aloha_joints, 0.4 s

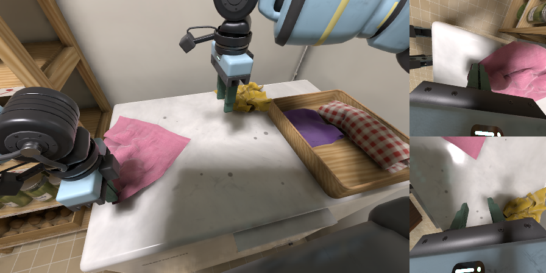R joints 141 34 -95 94 107 -94 -29, 531 -159 143, 0 1 -100, 100 -1 0, 44. L joints 133 38 -98 124 -83 85 -4, 407 135 41, 0 1 -100, 100 2 0, 2. Torso joints 342. Base. Camera 212 -21 391, 65 -18 -74, -26 -96 0
[2.324, 0.670, -1.709, 2.168, -1.446, 1.481, -0.073, 0.02, 2.461, 0.590, -1.662, 1.641, 1.861, -1.637, -0.513, 0.40, 0.342, 0.000, 0.000, 0.000]

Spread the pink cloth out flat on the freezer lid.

[2.339, 0.667, -1.716, 2.281, -1.441, 1.456, 0.017, 0.00, 2.461, 0.590, -1.662, 1.640, 1.860, -1.637, -0.513, 0.40, 0.342, 0.000, 0.000, 0.000]
